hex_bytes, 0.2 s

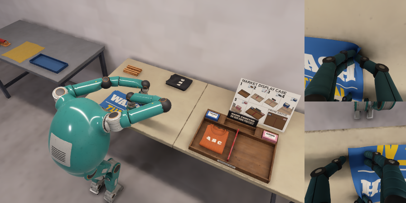R -172 1359 1172, -2 100 1, -87 -2 48, 43, tips 0 -31 146, 12 29 147, -12 29 147. L -102 1359 1330, -16 98 10, 85 19 -48, 0, tips 0 7 143, 12 -7 145, -12 -8 146. Base. Camera 2176, -1 71 71, 100 1 0

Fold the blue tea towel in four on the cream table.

7FD80F802800800800BDC8008627E68007B97F18007CB7F3800800800800800800FFF800800800800800800800800800800800800
